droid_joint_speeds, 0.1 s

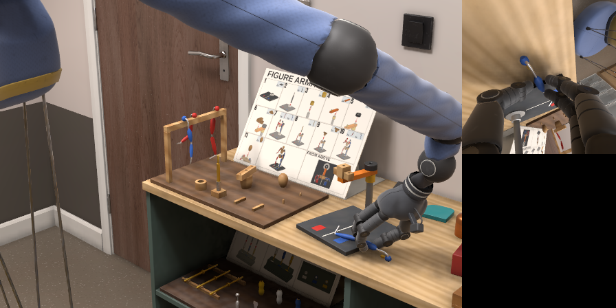R joints 38 63 -62 63 -65 22 -58, 642 -623 31, 3 53 -85, -78 55 32, 21, tips 0 -22 176, 15 21 178, -15 21 178. Torso joints 920. Base. Camera -769 -1290 825, 75 56 -35, 60 -80 -1

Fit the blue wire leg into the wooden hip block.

[0.08, -0.04, -0.06, -0.09, -0.12, 0.04, -0.12, 0.86, 0.000, 0.000, 0.000, 0.000, 0.000, 0.000, 0.000, 0.000, 0.000, 0.000, 0.000, 0.000, 0.00]
